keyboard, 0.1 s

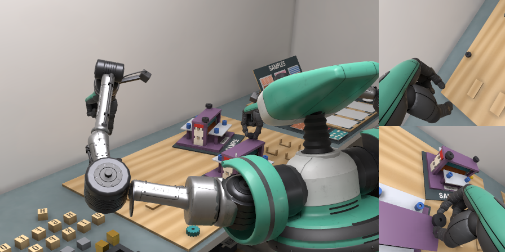R 225 616 1503, 0 100 -1, -59 1 81, 9, tips 13 30 124, 19 64 125, 6 43 67, -10 40 59, -21 39 54. L -221 514 1281, 0 100 0, 39 0 -92, 15, tips 15 -26 124, 15 -68 126, 7 -44 74, -10 -40 66, -22 -39 60. Base. Camera 1566, 1 37 93, 100 -2 0

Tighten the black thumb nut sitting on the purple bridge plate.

R> e12 x9 thumb 0 -3 1 index -1 3 2 middle 0 0 -1
